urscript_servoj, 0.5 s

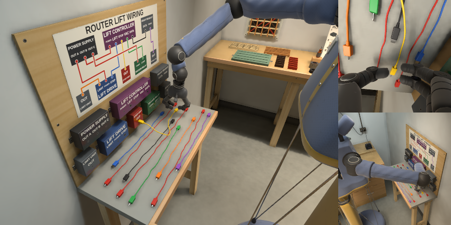R joints 82 41 -111 103 -72 -26 142, 731 -303 46, 16 -20 -97, 97 19 12, 24, tips 0 -24 159, 15 23 160, -15 22 160. Torso joints 867. Base. Camera 335 681 768, 33 -74 -58, -91 -40 0
servoj([1.4301, 0.7225, -1.9347, 1.7896, -1.2508, -0.4469, 2.4731])
rq_move(214)
set_thumb([0.000, -0.024, 0.159])
set_index([0.015, 0.023, 0.160])
set_middle([-0.015, 0.022, 0.160])
set_torso([0.867])
set_base([0.000, 0.000, 0.0000])

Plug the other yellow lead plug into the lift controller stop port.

servoj([1.4154, 0.7280, -1.9326, 1.7453, -1.2524, -0.4316, 2.6510])
rq_move(215)
set_thumb([0.000, -0.025, 0.159])
set_base([0.000, 0.000, -0.0001])
